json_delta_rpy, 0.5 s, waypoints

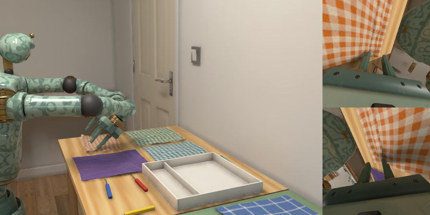R 483 -121 37, -71 -1 -70, 70 -7 -71, 32. L 500 94 37, -71 -1 -70, -70 6 71, 32. Base. Camera 199 -1601 521, 37 90 -21, 92 -38 -1

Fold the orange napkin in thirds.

{"right": {"position": {"x": 55.7, "y": 0.9, "z": 43.0}, "rotation": {"roll": 0.1, "pitch": -8.8, "yaw": 0.3}, "grip": 0.32}, "left": {"position": {"x": 56.7, "y": 0.1, "z": 43.8}, "rotation": {"roll": 0.1, "pitch": -9.1, "yaw": -0.3}, "grip": 0.32}, "base": {"forward": 0.0, "left": -0.1, "turn_left": 0.0}}
